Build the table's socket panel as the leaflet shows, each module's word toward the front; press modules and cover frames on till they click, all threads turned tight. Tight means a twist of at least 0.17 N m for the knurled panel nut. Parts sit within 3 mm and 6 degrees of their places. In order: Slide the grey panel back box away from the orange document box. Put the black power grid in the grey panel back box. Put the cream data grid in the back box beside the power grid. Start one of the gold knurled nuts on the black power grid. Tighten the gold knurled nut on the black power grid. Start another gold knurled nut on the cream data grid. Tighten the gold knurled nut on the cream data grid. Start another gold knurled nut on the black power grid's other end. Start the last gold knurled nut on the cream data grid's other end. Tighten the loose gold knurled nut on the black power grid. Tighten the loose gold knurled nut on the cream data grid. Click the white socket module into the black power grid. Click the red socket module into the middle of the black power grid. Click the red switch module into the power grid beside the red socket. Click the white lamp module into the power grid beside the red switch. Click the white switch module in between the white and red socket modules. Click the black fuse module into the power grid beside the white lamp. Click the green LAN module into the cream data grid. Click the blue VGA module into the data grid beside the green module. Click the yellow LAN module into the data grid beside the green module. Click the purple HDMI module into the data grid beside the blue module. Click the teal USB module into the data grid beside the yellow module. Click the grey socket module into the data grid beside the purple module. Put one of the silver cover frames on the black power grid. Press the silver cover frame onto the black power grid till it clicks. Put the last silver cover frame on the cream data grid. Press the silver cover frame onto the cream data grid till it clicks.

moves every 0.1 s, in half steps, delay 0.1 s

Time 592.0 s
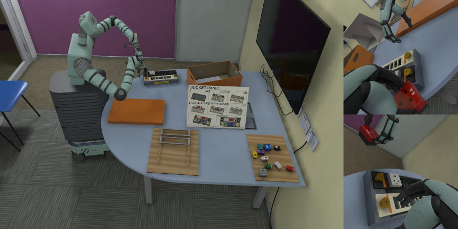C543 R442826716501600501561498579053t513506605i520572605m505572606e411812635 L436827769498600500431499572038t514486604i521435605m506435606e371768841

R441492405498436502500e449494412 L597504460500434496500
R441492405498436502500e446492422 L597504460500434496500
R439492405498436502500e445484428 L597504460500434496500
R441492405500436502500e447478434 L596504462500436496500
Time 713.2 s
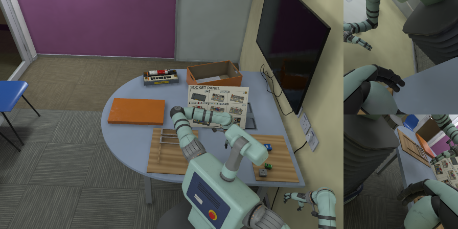C543 R659824430500600500426500568055t513505604i520574605m505573605e664813354 L592824518500600500454500589054t513494604i520427605m505428605e512778551

B509495504
B510496505
B510496505
B509496504
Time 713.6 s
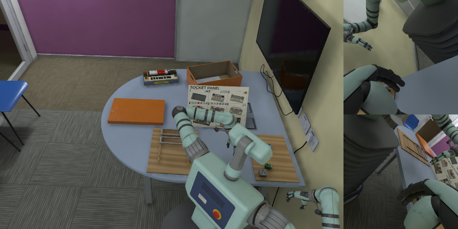C543 R663824432500600500426500567055t513505604i520574605m505573605e668813356 L594824519500600500453500588054t513494604i520427605m505428605e514778551

B509496504
B509495504
B509495504
B509496504
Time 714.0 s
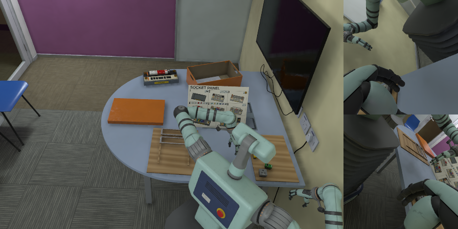C543 R667824435500600500425500566055t513505604i520574605m505573605e675813359 L598824521500600500451500587054t513494604i520427605m505428605e517778552

B508497504
B507497503
B507497503
B506497503
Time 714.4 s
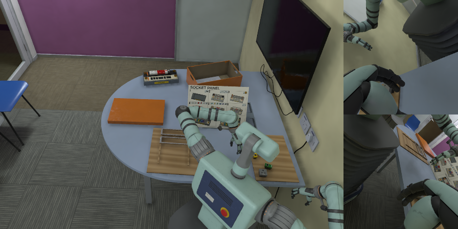C543 R670824437500600500424500565055t513505604i520574605m505573605e678813361 L600824522500600500451500587054t513494604i520427605m505428605e519778552

B505498502
B504498502
B503498502
B502499501
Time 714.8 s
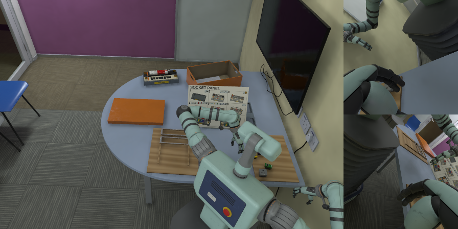C543 R673824438500600500423500564055t513505604i520574605m505573605e681813362 L602824523500600500450500587054t513494604i520427605m505428605e520778552

B502499500
hold
hold
B501500501
